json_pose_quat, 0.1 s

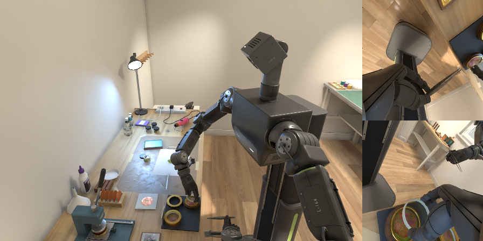R 315 -122 829, 0 0 -100, -29 96 0, 58, tips 13 8 104, 20 81 107, 5 76 106, -8 35 47, -18 35 42. L 236 120 911, -34 -94 0, 16 -6 99, 2, tips 12 -32 105, 20 -47 105, 5 -47 105, -8 -34 52, -18 -33 47. Base. Camera 549 702 1693, -20 -87 -46, -97 24 -3
{"right": {"position": [0.315, -0.122, 0.829], "rotation": [0.001, -0.149, 0.989, 0.000], "gripper": 0.058, "thumb": [0.013, 0.008, 0.104], "index": [0.020, 0.081, 0.107], "middle": [0.005, 0.076, 0.106], "ring": [-0.008, 0.035, 0.047], "little": [-0.018, 0.035, 0.042]}, "left": {"position": [0.236, 0.120, 0.911], "rotation": [0.682, 0.706, -0.063, -0.182], "gripper": 0.002, "thumb": [0.012, -0.032, 0.105], "index": [0.020, -0.047, 0.105], "middle": [0.005, -0.047, 0.105], "ring": [-0.008, -0.034, 0.052], "little": [-0.018, -0.033, 0.047]}, "base": [0.000, 0.000, 0.000]}

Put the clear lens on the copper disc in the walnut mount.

{"right": {"position": [0.316, -0.123, 0.827], "gripper": 0.043, "thumb": [0.013, 0.016, 0.104], "middle": [0.005, 0.069, 0.105], "little": [-0.018, 0.035, 0.043]}, "left": {"gripper": 0.000, "thumb": [0.013, -0.036, 0.103], "index": [0.019, -0.045, 0.105], "middle": [0.006, -0.046, 0.105]}}
